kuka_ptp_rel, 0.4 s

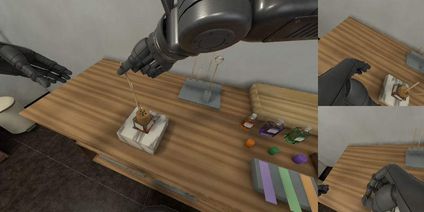R joints 144 30 -100 118 86 -58 143, 450 48 297, 13 77 -63, 90 -36 -25, 0, tips 18 26 125, 20 38 113, 5 34 93, -10 40 66, -21 40 59. L joints 82 63 -31 108 100 -90 77, 467 238 269, -13 -75 -64, -92 -15 36, 96, tips 15 12 123, 21 -106 124, 4 -106 125, -13 -107 122, -28 -104 102. Torso joints 176. Base. Head -4 36. Camera 167 -5 457, 69 -6 -72, -8 -100 1

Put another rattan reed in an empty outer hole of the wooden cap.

R: PTP_REL {A1 -0.32, A2 0.16, A3 -0.22, A4 0.49, A5 -0.69, A6 0.16, A7 0.47}
